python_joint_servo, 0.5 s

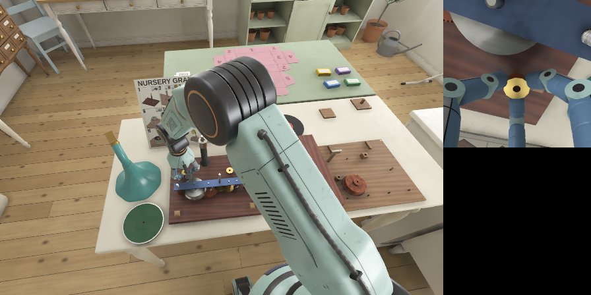R joints -31 48 91 -5 36 -42, 458 285 47, 0 0 -100, 23 97 0, 22, tips 0 -20 145, 16 9 145, -16 9 144. Torso joints 304. Base. Head -8 54. Camera 43 200 759, 58 -8 -81, -14 -99 0
arm.servo_j([-0.539, 0.842, 1.596, -0.091, 0.624, -0.729])
arm.gripper.move(0.022)
arm.move_thumb(0.000, -0.020, 0.145)
arm.move_index(0.016, 0.009, 0.145)
arm.move_middle(-0.016, 0.009, 0.144)
torso.move(0.304)
base.move(0.000, 0.000, 0.000)
head.move(-0.142, 0.943)

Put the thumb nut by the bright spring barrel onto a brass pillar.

arm.servo_j([-0.639, 0.825, 1.356, -0.082, 0.883, -1.516])
arm.gripper.move(0.007)
arm.move_thumb(0.000, -0.009, 0.141)
arm.move_index(0.003, 0.001, 0.138)
arm.move_middle(-0.003, 0.002, 0.139)
head.move(-0.144, 0.943)
